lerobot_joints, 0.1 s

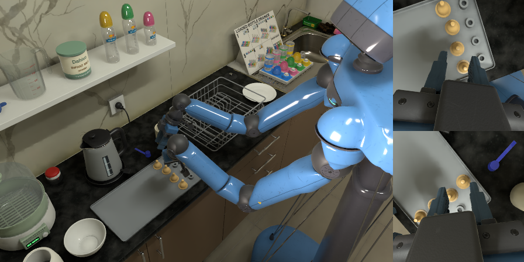R joints -14 42 76 9 -90 -18, 719 -19 152, 39 27 -88, 56 -83 0, 36. L joints -7 30 97 22 -106 -39, 625 66 152, 27 -40 -88, -83 -56 0, 36. Torso joints 670. Base. Camera 248 935 1152, 23 -71 -66, -96 -29 -1
{"right_j1.pos": -13.9, "right_j2.pos": 41.6, "right_j3.pos": 75.5, "right_j4.pos": 9.4, "right_j5.pos": -90.3, "right_j6.pos": -17.8, "right_grip.pos": 38, "left_j1.pos": -7.2, "left_j2.pos": 29.7, "left_j3.pos": 97.1, "left_j4.pos": 22.0, "left_j5.pos": -105.6, "left_j6.pos": -38.7, "left_grip.pos": 38, "t1.pos": 669.7, "forward.pos": 0.0, "left.pos": 0.0, "turn_left.pos": 0.0}

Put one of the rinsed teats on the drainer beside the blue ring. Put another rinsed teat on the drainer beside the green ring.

{"right_j1.pos": -13.7, "right_j2.pos": 39.2, "right_j3.pos": 73.5, "right_j4.pos": 9.5, "right_j5.pos": -86.0, "right_j6.pos": -18.8, "right_grip.pos": 38, "left_j1.pos": -7.1, "left_j2.pos": 27.0, "left_j3.pos": 94.8, "left_j4.pos": 21.6, "left_j5.pos": -100.9, "left_j6.pos": -40.6, "left_grip.pos": 38, "t1.pos": 669.8, "forward.pos": 0.0, "left.pos": -0.1, "turn_left.pos": 0.0}
